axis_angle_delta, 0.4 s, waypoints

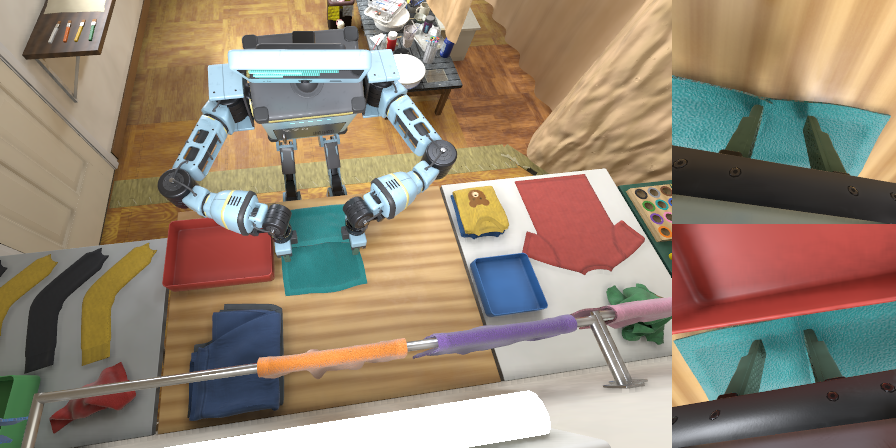R 533 -139 808, 9 1 -100, -100 0 -9, 44. L 542 92 807, 9 0 -100, 100 1 9, 46. Base. Camera 939 -58 1835, -43 9 -90, 16 99 2

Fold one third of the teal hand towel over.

right position: 4.6 0.0 1.0; rotation: -0.16 0.99 -0.01 1.4
left position: 3.7 0.1 0.9; rotation: 0.08 1.00 -0.02 1.5
